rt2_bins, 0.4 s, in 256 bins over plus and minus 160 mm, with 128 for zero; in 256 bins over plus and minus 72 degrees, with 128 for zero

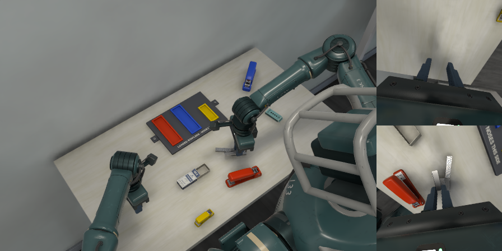R 389 -54 41, 1 0 -100, 91 -41 0, 12. L 414 319 82, -1 4 -100, -100 1 1, 39. Base. Camera -68 467 1124, 47 -34 -81, -59 -81 -1

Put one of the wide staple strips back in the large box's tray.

0 141 184 129 128 128 161 231 128 128 128 128 128 128 165 128 128 128
